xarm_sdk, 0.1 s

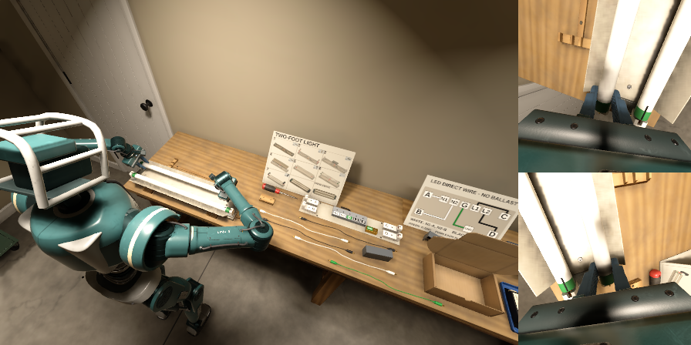R 464 -230 87, 30 5 -95, 95 -1 30, 25. L 468 306 86, 30 -8 -95, -95 1 -30, 25. Base. Camera -117 -601 1050, 61 23 -76, 37 -93 1
right.set_servo_cartesian([463.6, -230.1, 86.5, 162.6, -3.0, 90.6])
right.set_gripper_position(193)
left.set_servo_cartesian([468.2, 306.4, 86.3, -162.3, -4.0, -91.7])
left.set_gripper_position(193)
base.move(0.0, 0.0, 0.0)

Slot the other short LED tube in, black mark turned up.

right.set_servo_cartesian([463.6, -230.1, 82.4, 162.4, -3.1, 90.9])
right.set_gripper_position(0)
left.set_servo_cartesian([467.8, 306.3, 82.4, -162.4, -4.3, -92.0])
left.set_gripper_position(0)
